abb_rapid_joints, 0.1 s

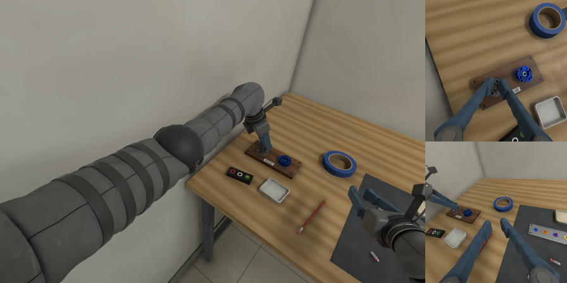R joints 85 57 -124 127 10 -71 -52, 563 -230 142, 87 13 -47, 14 -99 -1, 22. L joints 65 -6 -24 22 58 -78 -21, 766 37 53, 26 -34 -90, -79 -61 0, 12. Camera 119 35 639, 69 23 -68, 33 -94 1
T_ROB_R: MoveAbsJ [84.7,57.3,-124.1,126.9,9.9,-70.9,-52.3], vmax, fine, tool0;
T_ROB_R: g_MoveTo 22.0;
T_ROB_L: MoveAbsJ [64.6,-5.9,-23.5,21.7,57.7,-77.9,-20.6], vmax, fine, tool0;
T_ROB_L: g_MoveTo 12.0;

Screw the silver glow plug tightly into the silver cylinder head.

T_ROB_L: MoveAbsJ [63.1,-6.4,-25.6,26.0,52.7,-79.5,-3.8], vmax, fine, tool0;
